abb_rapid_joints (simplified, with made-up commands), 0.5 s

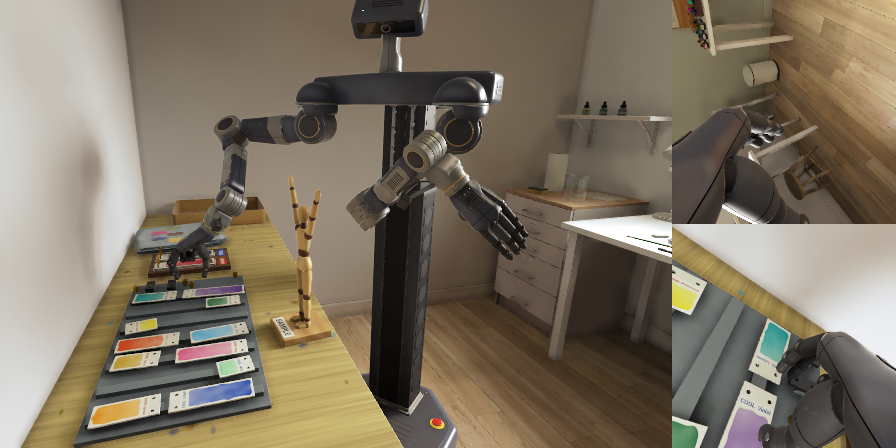R joints 76 81 -131 105 21 -62 113, 407 -411 81, 2 -3 -100, 67 -74 4, 57, tips 15 11 124, 24 83 126, 7 83 126, -10 40 66, -22 39 60. L joints -69 46 82 135 -95 -93 -35, 199 341 276, -70 29 -65, -58 -76 29, 96, tips 15 12 123, 21 -106 124, 4 -106 125, -13 -107 122, -28 -104 102. Torso joints 607. Base. Camera 1071 516 533, -80 -53 -27, -55 83 1
T_ROB_R: MoveAbsJ [76.2,81.0,-131.1,105.3,21.0,-62.1,112.8], v10, fine, tool0;
T_ROB_R: g_MoveTo 56.5;
T_ROB_R: Set_thumb [14.8,11.2,124.4];
T_ROB_R: Set_index [23.7,82.5,125.7];
T_ROB_R: Set_middle [6.7,82.9,125.6];
T_ROB_R: Set_ring [-10.1,40.2,65.8];
T_ROB_R: Set_little [-21.6,39.2,59.7];
T_ROB_L: MoveAbsJ [-69.4,45.8,81.7,134.9,-95.2,-92.8,-34.8], v10, fine, tool0;
T_ROB_L: g_MoveTo 96.0;
T_ROB_L: Set_thumb [15.0,12.0,123.1];
T_ROB_L: Set_index [21.1,-105.7,124.2];
T_ROB_L: Set_middle [4.0,-106.2,125.3];
T_ROB_L: Set_ring [-12.6,-106.9,121.5];
T_ROB_L: Set_little [-28.2,-104.4,102.2];
Set_torso [607.5];
Set_base [0.0,0.0,0.0];

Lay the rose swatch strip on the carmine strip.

T_ROB_R: MoveAbsJ [64.7,82.5,-132.7,101.8,15.8,-37.6,92.4], v300, fine, tool0;
T_ROB_R: g_MoveTo 56.4;
T_ROB_R: Set_thumb [14.8,11.5,124.4];
T_ROB_R: Set_index [23.7,82.1,125.6];
T_ROB_R: Set_middle [6.7,83.0,125.6];
T_ROB_R: Set_ring [-10.2,40.5,66.6];
T_ROB_R: Set_little [-21.3,39.2,59.9];
T_ROB_L: MoveAbsJ [-69.1,46.0,81.3,134.9,-95.5,-92.9,-35.1], v10, fine, tool0;
Set_torso [606.3];
